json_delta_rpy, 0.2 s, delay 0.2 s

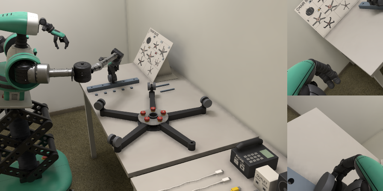R 608 37 67, 0 1 -100, 0 100 1, 40, tips 15 22 124, 23 76 125, 7 78 125, -10 42 57, -21 41 52. L 354 462 183, 0 1 -100, -97 25 0, 38, tips 15 -20 124, 24 -74 126, 6 -73 126, -10 -40 66, -22 -39 60. Base. Camera 95 -1895 954, 31 83 -46, 93 -37 -3

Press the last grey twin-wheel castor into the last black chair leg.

{"right": {"position": {"x": -0.3, "y": 0.2, "z": 14.1}, "grip": 0.27}}
